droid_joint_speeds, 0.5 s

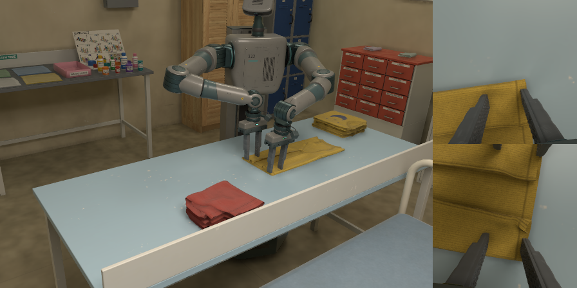R joints 87 41 -103 119 78 -77 59, 526 -182 21, 5 2 -100, 34 -94 0, 50. L joints 85 -8 -98 52 -85 81 -101, 667 -131 21, -8 -3 -100, 34 -94 0, 50. Torso joints 665. Base. Camera 2082 -823 779, -88 27 -39, 28 96 3

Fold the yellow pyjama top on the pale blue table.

[-0.03, 0.00, -0.01, -0.02, -0.03, 0.02, -0.01, 0.61, -0.01, -0.01, 0.00, -0.03, 0.00, -0.01, -0.02, 0.61, 0.000, 0.000, 0.000, 0.000]
